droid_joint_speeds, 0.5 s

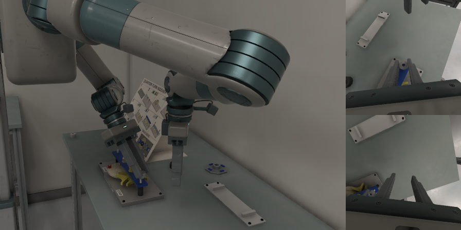R joints 72 59 -108 140 57 -77 -64, 353 -270 161, 0 0 -100, -49 -87 -1, 52. L joints 39 18 -101 130 7 -81 -125, 313 -100 100, 33 -47 -82, -82 -57 0, 27. Torso joints 935. Base. Camera -20 -1011 592, 41 86 -30, 91 -42 4

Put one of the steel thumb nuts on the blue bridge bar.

[0.00, 0.00, 0.00, 0.00, 0.00, 0.00, 0.00, 0.60, -0.01, 0.01, -0.01, -0.05, -0.02, 0.05, 0.00, 1.00, 0.000, 0.000, 0.000, 0.000]
